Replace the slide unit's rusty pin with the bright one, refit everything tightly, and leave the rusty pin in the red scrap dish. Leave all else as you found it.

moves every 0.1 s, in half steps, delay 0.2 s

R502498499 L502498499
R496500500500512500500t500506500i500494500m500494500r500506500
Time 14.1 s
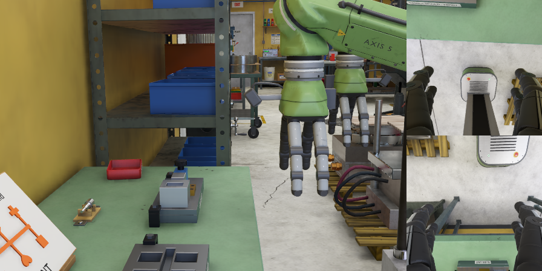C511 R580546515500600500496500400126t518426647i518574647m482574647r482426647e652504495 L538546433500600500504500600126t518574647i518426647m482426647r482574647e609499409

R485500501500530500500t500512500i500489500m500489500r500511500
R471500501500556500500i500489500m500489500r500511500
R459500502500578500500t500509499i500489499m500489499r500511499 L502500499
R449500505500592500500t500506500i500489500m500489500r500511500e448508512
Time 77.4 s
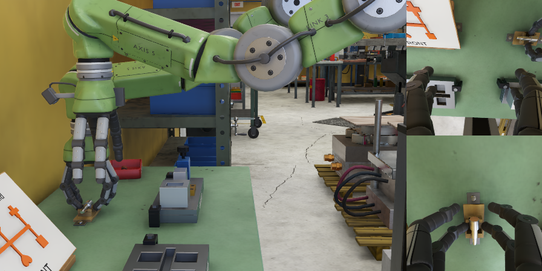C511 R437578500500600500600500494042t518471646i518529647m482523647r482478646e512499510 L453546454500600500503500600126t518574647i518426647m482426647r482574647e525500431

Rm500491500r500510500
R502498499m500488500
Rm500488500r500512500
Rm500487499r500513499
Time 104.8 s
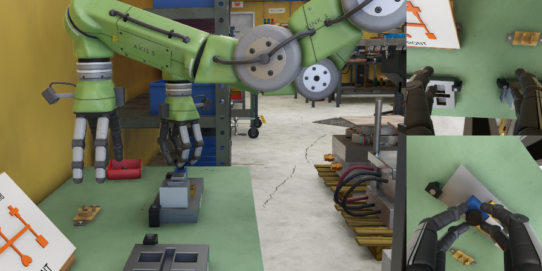C511 R486560521500600500579500439019t519483647i518518647m482517647r482483647e561513518 L453546454500600500503500600126t518574647i518426647m482426647r482574647e525500431

R502500499500390500500
R502498499499390503500
R502498499498392501500
R502498499500392500500
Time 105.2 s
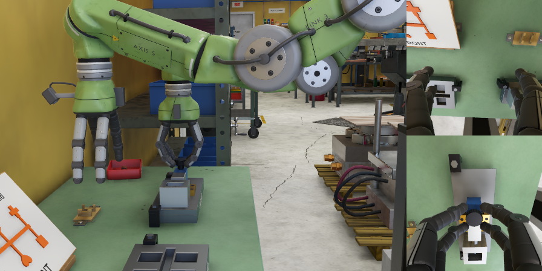C511 R486560521500600500599500515019t519483647i518518647m482517647r482483647e561510518 L453546454500600500503500600126t518574647i518426647m482426647r482574647e525500431

R502498499501390502500
R502498499501390502500
R502500499500392500500
R502500499500392500500
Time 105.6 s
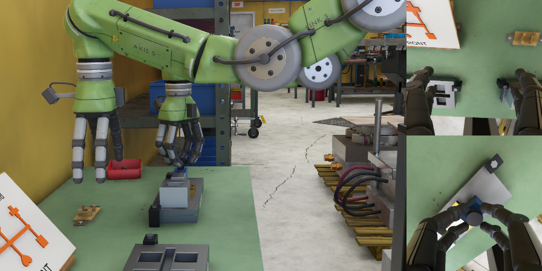C511 R485560521500600500557500582019t519483647i518518647m482517647r482483647e562508518 L453546454500600500503500600126t518574647i518426647m482426647r482574647e525500431

R503498501498392501500
R502498499498394501500
R504500498500414500500
R502500499500438500500
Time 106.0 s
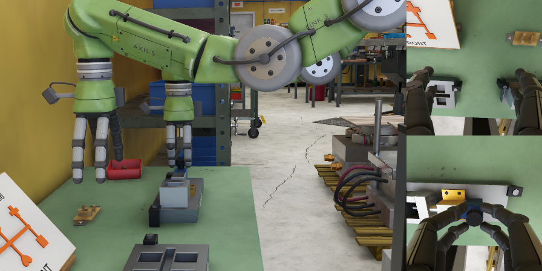C511 R485560521500600500481500598019t519483647i518518647m482517647r482483647e562505518 L453546454500600500503500600126t518574647i518426647m482426647r482574647e525500431

R502498499500466500500
hold
hold
hold
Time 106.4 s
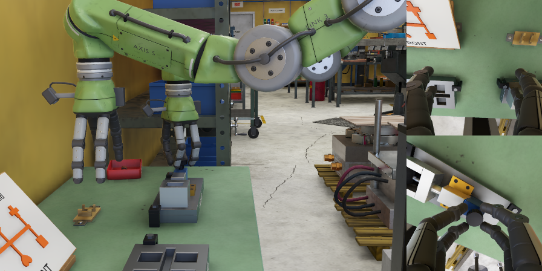C511 R486561521501600500453500588019t519483647i518518647m482517647r482483647e562504518 L453546454500600500503500600126t518574647i518426647m482426647r482574647e525500431

Rt500505500i500495500m500494500r500505500
hold
Rt500505500i500495500r500505500
Rt500505500i500495500m500494500r500505500
Rt500505500i500495500m500494500r500505500
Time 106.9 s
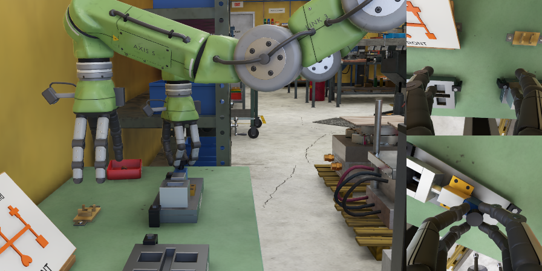C511 R486560521501600500453500589010t519488647i518513647m482512647r482487647e562504518 L453546454500600500503500600126t518574647i518426647m482426647r482574647e525500431

Rt500505500i500495500m500494500r500505500
Rt500501500i500494500m500499499r500506500
R502498499500502500500i500494500r500506500
R502500499500522500500t500508496i500489495m500487494r500511495
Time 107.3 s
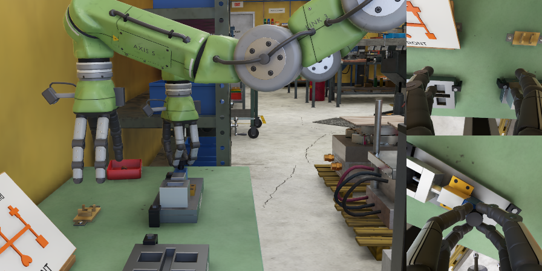C511 R485560521501600500453500589003t519491647i518510647m482509648r482491647e562504518 L453546454500600500503500600126t518574647i518426647m482426647r482574647e525500431

R502502499500546500500t500522488i500472482m500468482r500528482
R502502499500574500500t500532479i500459467m500455467r500540467
R502500499500598500500t499531478i500458464m500455463r500542464e500504500 Le498502501
R502500499501608502500i500458465m500457464
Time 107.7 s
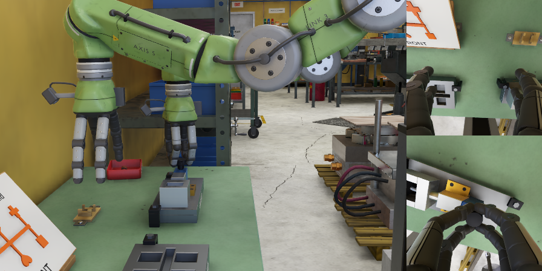C511 R485561522501600500484500599000t519496645i518506646m482505646r482495646e562505518 L453546454500600500503500600126t518574647i518426647m482426647r482574647e525500431

R502500499501608502500i500459466m500458465r500541466
R502500499500608500500
R502500499499608498500
R502500499500610500500
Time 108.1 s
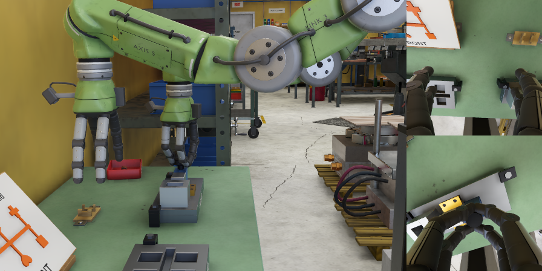C511 R486561522500600500560500580000t519496644i518506645m482505645r482495645e562507518 L453546454500600500503500600126t518574647i518426647m482426647r482574647e525501431

R502500499502610499500
R502500499502608499500
R502500499500608500500
R502500499500610500500
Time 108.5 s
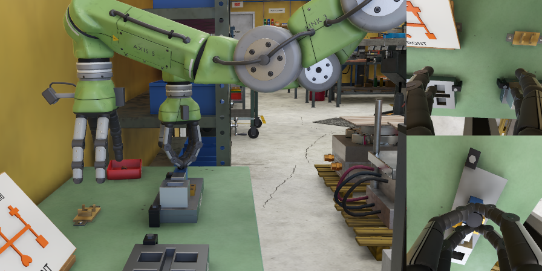C511 R486561521500600500599500512000t519496644i518506645m482505645r482495645e562510518 L453546454500600500503500600126t518574647i518426647m482426647r482574647e525501431

R502500499500610500500
R502500499500608500500
R502500499500608500500
R502500499499608498500
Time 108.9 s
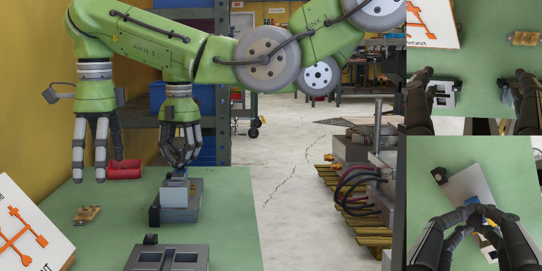C511 R485561521500600500577500437000t519496644i518506645m482505645r482495645e561512518 L453546454500600500503500600126t518574647i518426647m482426647r482574647e525501431

R502500499499608498500
R502500499500610500500
R502500499502610499500
R502500499500608500500
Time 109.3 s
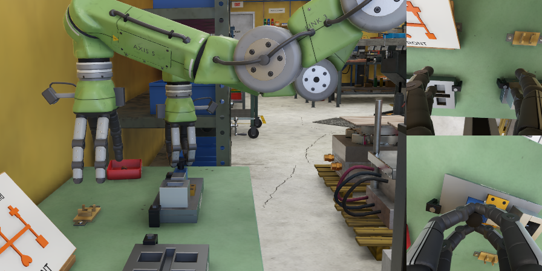C511 R485561521500600500508500400000t519497644i518506645m482505645r482495645e561515518 L453546454500600500503500600126t518574647i518426647m482426647r482574647e525501431

R502500499500608500500
R502500499499608498500
R502500499499610498500
R502500499500610500500
